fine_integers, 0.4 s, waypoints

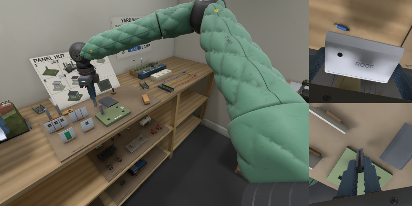R 804 -63 119, 1 1 -100, 91 -42 0, 11. L 628 274 160, -16 -5 -99, 31 -95 0, 105. Camera 140 -41 482, 72 -41 -56, -49 -87 1
80388,-6291,11934,-26467,-16856,-165,1136,62835,27372,16032,30654,4820,-2636,10518

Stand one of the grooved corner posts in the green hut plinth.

74980,-15256,11729,-20849,-23393,-51,0,62821,27383,16053,30671,4813,-2636,9529
